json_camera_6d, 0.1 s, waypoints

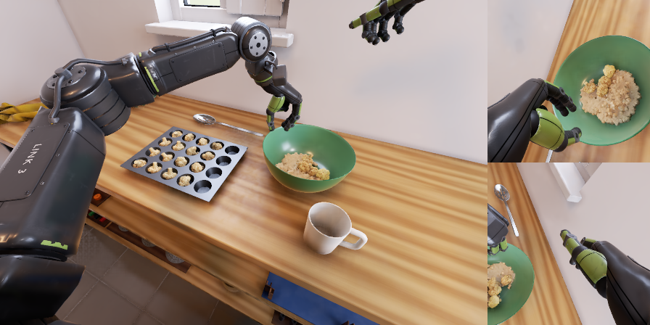R 287 -233 409, 1 75 67, -25 -64 72, 0, tips 64 96 80, 23 81 105, 5 84 111, -13 78 105, -32 69 91. L 95 -99 532, -10 71 70, -94 17 -31, 26, tips 15 -27 124, 24 -67 125, 6 -68 125, -10 -40 66, -21 -40 59. Base. Head 15 42. Camera 437, 0 -74 -67
{"right": {"position": [0.287, -0.233, 0.409], "rotation": [-0.968, 0.172, -0.183, -0.252, -0.644, 0.722], "gripper": 0.000, "thumb": [0.064, 0.096, 0.080], "index": [0.023, 0.081, 0.105], "middle": [0.005, 0.084, 0.111], "ring": [-0.013, 0.078, 0.105], "little": [-0.032, 0.069, 0.091]}, "left": {"position": [0.095, -0.099, 0.532], "rotation": [0.338, 0.685, -0.645, -0.936, 0.171, -0.308], "gripper": 0.026, "thumb": [0.015, -0.027, 0.124], "index": [0.024, -0.067, 0.125], "middle": [0.006, -0.068, 0.125], "ring": [-0.010, -0.040, 0.066], "little": [-0.021, -0.040, 0.059]}, "base": [0.000, 0.000, 0.000], "head": [0.261, 0.734]}

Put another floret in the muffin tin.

{"right": {"position": [0.288, -0.233, 0.409], "rotation": [-0.970, 0.168, -0.176, -0.243, -0.654, 0.717], "gripper": 0.000, "thumb": [0.064, 0.095, 0.079], "index": [0.023, 0.081, 0.105], "middle": [0.005, 0.084, 0.111], "ring": [-0.013, 0.079, 0.105], "little": [-0.032, 0.069, 0.091]}, "left": {"position": [0.176, -0.072, 0.564], "rotation": [0.231, 0.758, -0.610, -0.955, 0.057, -0.292], "gripper": 0.015, "thumb": [0.016, -0.031, 0.124], "index": [0.024, -0.063, 0.125], "middle": [0.006, -0.066, 0.125], "ring": [-0.010, -0.040, 0.065], "little": [-0.021, -0.039, 0.059]}, "base": [0.000, -0.001, 0.000], "head": [0.259, 0.734]}
